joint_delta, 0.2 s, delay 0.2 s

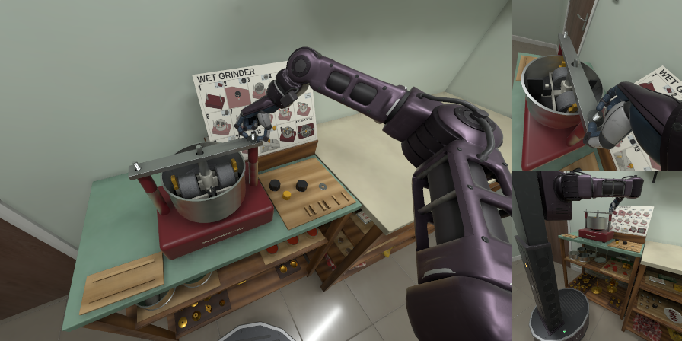R joints 96 38 -84 84 114 -66 -12, 533 -59 1086, -19 11 -98, 50 86 0, 14, tips 14 20 91, 14 56 92, 5 38 54, -8 35 48, -18 35 43. Torso joints 671. Base. Head -8 46. Camera 131 -13 1393, 69 -9 -72, -14 -99 0

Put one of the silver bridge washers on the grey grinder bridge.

R506498504495503492501506t499495501i499504500m500500500r500500500l500500500 B500500500
